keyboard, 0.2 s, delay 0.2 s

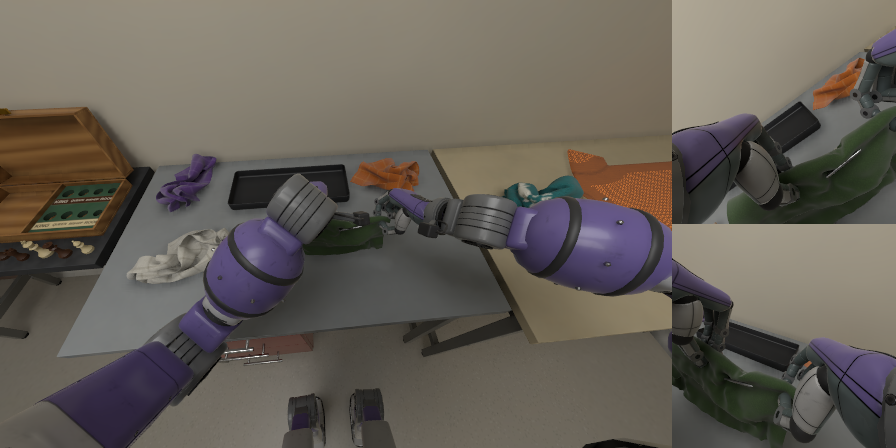R 98 423 300, -45 89 4, -20 -15 97, 0, tips 17 37 107, 21 50 108, 6 45 63, -10 43 56. L -38 411 303, -1 100 9, 8 9 -99, 8, tips 15 -23 124, 22 -47 124, 4 -46 125, -12 -47 122. Base. Head -5 55. Camera 1342, 0 82 57, 100 0 0

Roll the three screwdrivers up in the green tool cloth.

R> a13 r2 w13 i1 L> a13 r2 w12 i1 x8
